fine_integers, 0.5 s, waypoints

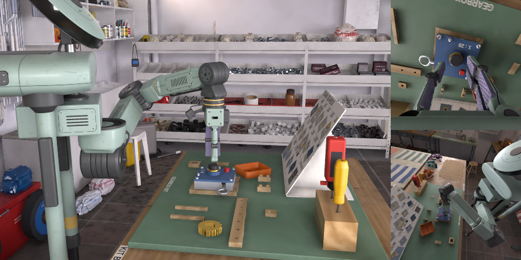R 556 54 124, 0 0 -100, 13 99 0, 46. Base. Camera 269 -1188 502, 18 96 -23, 98 -18 -1
55572,5437,12389,2102,31340,-17,4569,0,0,0

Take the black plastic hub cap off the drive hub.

55483,5415,9488,2096,31343,-17,4569,-8,15,0
